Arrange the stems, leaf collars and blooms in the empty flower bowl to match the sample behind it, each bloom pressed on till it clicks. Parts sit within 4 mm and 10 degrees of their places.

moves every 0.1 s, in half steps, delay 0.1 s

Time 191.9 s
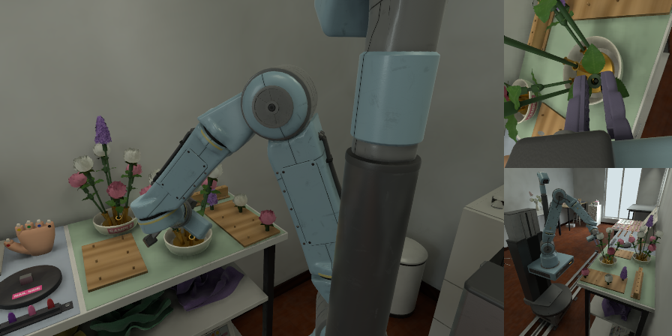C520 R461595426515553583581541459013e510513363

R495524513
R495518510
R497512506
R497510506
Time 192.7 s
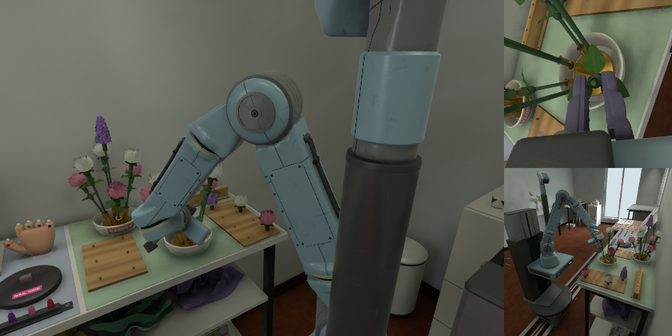C520 R460601429516553584581541459016e505515365

hold
hold
R497498503
R496496504
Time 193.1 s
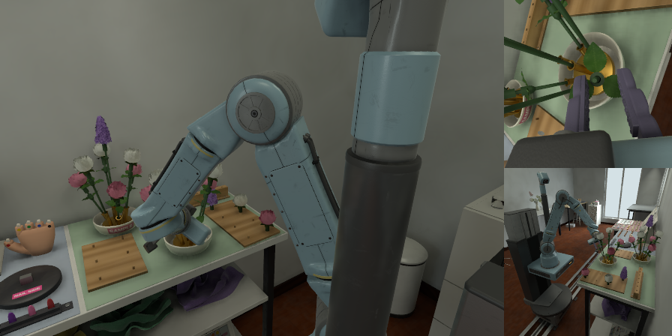C520 R460601428516553583581541459027e505516365

R496496504
R499498501
hold
hold
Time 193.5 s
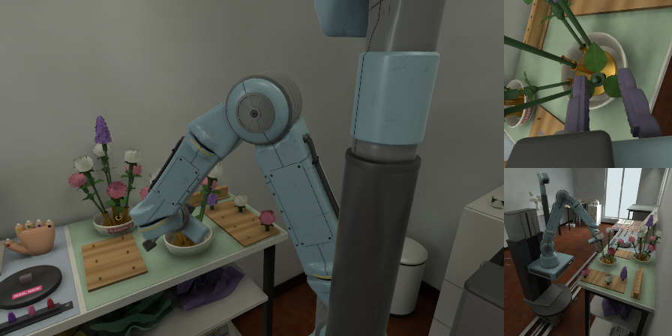C520 R459600429516553583581541459028e505516366

hold
hold
R496490484
R494482470
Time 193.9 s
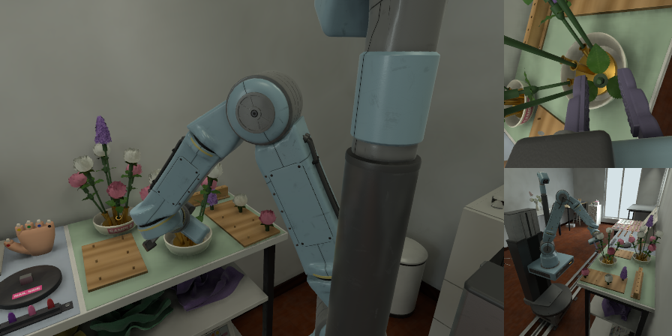C520 R459600429516553583581541459028e505516366

R494478464
R498480469497500500500
R512480478490498495500
R529480490483494494533
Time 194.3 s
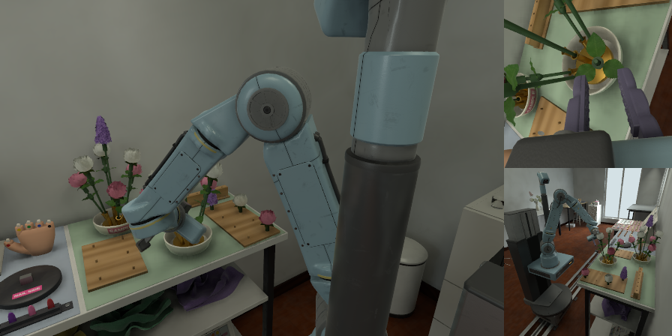C520 R458595422515554583582540458028e508514363

R551480504476492495500
R570482516470490495500
R580486527469490493500
R578494534469490493500
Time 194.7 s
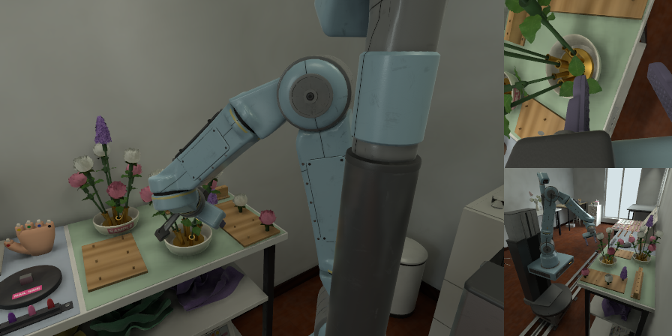C520 R471591423513568572586528458060e523510362

R572502542469488493500
R571508549468488495500
R565516554469488496500
R562524560470488498500
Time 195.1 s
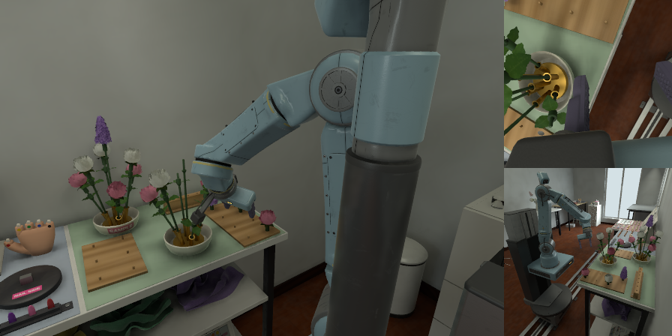C520 R487592433511583555591515460061e535508361

R555532564470488498500
R547536565473486498500
R540542566473486498500
R532542560475486499500
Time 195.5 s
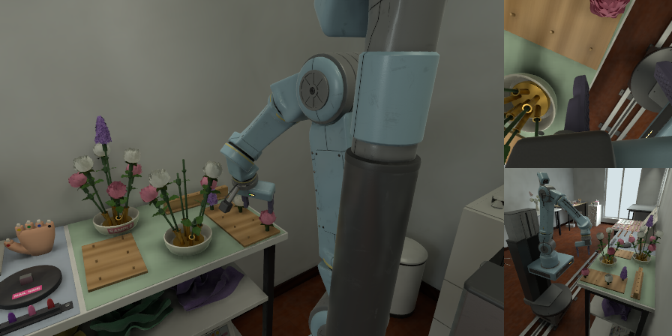C520 R498600447508593537594505467061e532509368

R521540552477488499500
R513532537483490499500
R506526521490494501500
R504520513496496501500
